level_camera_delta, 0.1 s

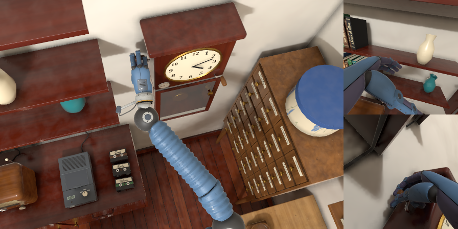R -87 1018 601, -11 40 91, -5 -92 40, 13, tips 15 28 144, 24 56 142, 6 57 143, -9 32 71. L -509 865 119, 52 60 61, 71 9 -70, 116, tips 15 27 139, 23 -111 142, 6 -111 142, -11 -111 137. Camera 2622, 4 93 35, 100 -4 0

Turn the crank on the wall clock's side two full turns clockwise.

R506509486500500500495t500501500i500499500m500498498r500500500 L501500500500500500500
